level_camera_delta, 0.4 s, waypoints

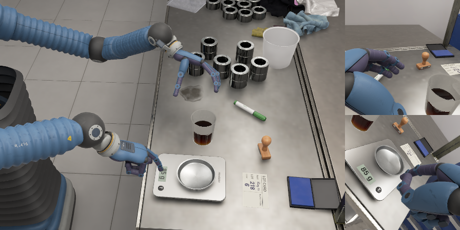R -117 928 722, 0 100 0, 99 0 15, 0, tips 35 90 107, 29 119 142, 5 30 68, -9 28 61. L 69 922 1074, 11 66 -74, -99 12 -4, 116, tips 15 27 139, 23 -111 142, 6 -111 142, -10 -112 137. Camera 1052, -1 69 72, 100 1 0

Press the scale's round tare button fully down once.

R500551503501496500500t500499500i500500500m500500500 L501538471466501494500
